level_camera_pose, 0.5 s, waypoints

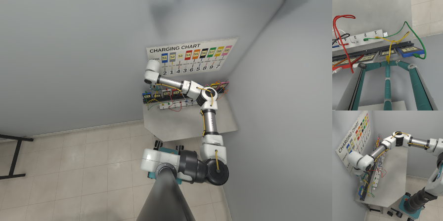R -80 902 535, 1 100 7, -84 -3 54, 0, tips 0 -4 200, 5 5 201, -5 4 200. Base. Camera 1079, 0 93 36, 100 0 0
R480725384501600507416497554000t500500500i500500500m500500500 B500500500

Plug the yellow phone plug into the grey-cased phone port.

R479725384t500508497i492493497m507495497
